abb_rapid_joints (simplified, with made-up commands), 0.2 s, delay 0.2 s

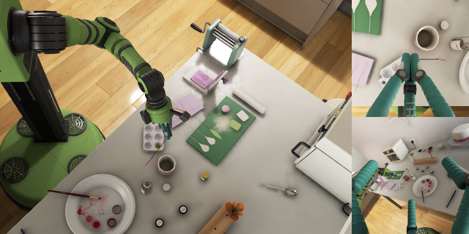R joints 26 26 4 123 -78 76 -32, 433 -87 461, 21 97 -7, 98 -21 4, 102. L joints -43 19 57 126 -136 78 57, 208 543 126, 38 26 -89, 93 -14 35, 2. Torso joints 779. Camera 688 427 1215, -45 12 -89, 7 99 10
T_ROB_R: MoveAbsJ [26.2,26.4,4.2,122.6,-78.2,76.4,-31.8], v10, fine, tool0;
T_ROB_R: g_MoveTo 101.9;
T_ROB_L: MoveAbsJ [-43.3,19.1,57.5,125.6,-136.1,78.1,56.5], v10, fine, tool0;
T_ROB_L: g_MoveTo 2.2;
Set_torso [779.3];

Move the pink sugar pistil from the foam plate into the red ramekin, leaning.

T_ROB_R: g_MoveTo 102.0;
T_ROB_L: MoveAbsJ [-45.9,21.0,64.0,116.9,-131.8,65.6,40.9], v200, fine, tool0;
T_ROB_L: g_MoveTo 0.0;
